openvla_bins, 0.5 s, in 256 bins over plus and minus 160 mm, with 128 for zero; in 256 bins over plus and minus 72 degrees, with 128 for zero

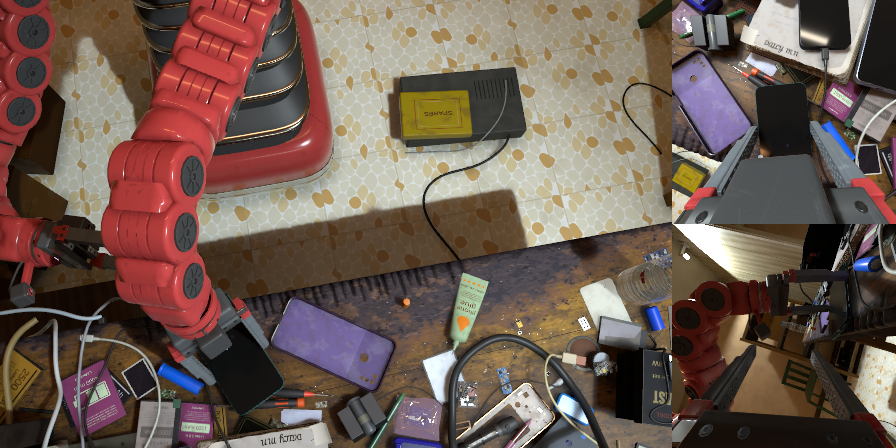R -257 44 817, 97 11 -21, 14 42 90, 80. L -140 186 838, 20 55 81, -82 55 -17, 76. Camera 888, 0 -24 -97

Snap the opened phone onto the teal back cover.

128 127 128 128 128 128 255 128 128 131 127 128 128 255
